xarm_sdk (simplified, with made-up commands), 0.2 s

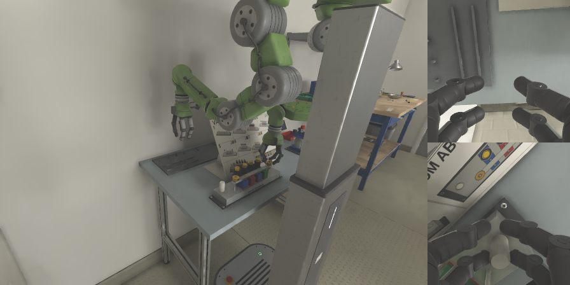R 181 -119 73, 0 0 -100, -67 -75 0, 8, tips 18 -15 145, 18 9 144, -18 18 145, -18 -16 146. L 425 222 201, 0 0 -100, -100 8 0, 30, tips 19 23 147, 18 -23 147, -18 -23 146, -18 23 147. Base. Camera -329 688 551, 69 -60 -40, -64 -77 4
right.set_servo_cartesian([181.2, -119.5, 72.5, -179.9, 0.3, -41.8])
right.set_gripper_position(52)
right.move_thumb(18.4, -14.7, 144.7)
right.move_index(18.4, 9.0, 144.0)
right.move_middle(-18.4, 17.7, 145.4)
right.move_ring(-18.4, -16.1, 145.5)
left.set_servo_cartesian([425.4, 222.0, 200.9, 179.9, 0.2, -94.9])
left.set_gripper_position(199)
left.move_thumb(18.6, 22.7, 146.6)
left.move_index(18.4, -22.9, 146.6)
left.move_middle(-18.4, -22.7, 146.2)
left.move_ring(-18.4, 23.1, 146.5)
base.move(0.0, 0.0, 0.0)

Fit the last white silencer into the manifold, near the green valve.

right.set_servo_cartesian([174.6, -124.6, 71.3, -180.2, -0.1, -70.3])
right.set_gripper_position(0)
right.move_thumb(18.4, -7.7, 142.7)
right.move_index(18.4, 0.0, 140.0)
right.move_middle(-18.4, 2.7, 140.4)
right.move_ring(-18.4, -2.1, 140.5)
left.set_servo_cartesian([425.4, 221.9, 201.0, 180.0, 0.3, -94.9])
left.set_gripper_position(197)
left.move_thumb(18.6, 22.2, 146.5)
left.move_index(18.4, -23.0, 146.5)
left.move_middle(-18.4, -22.4, 145.4)
left.move_ring(-18.4, 23.1, 146.6)
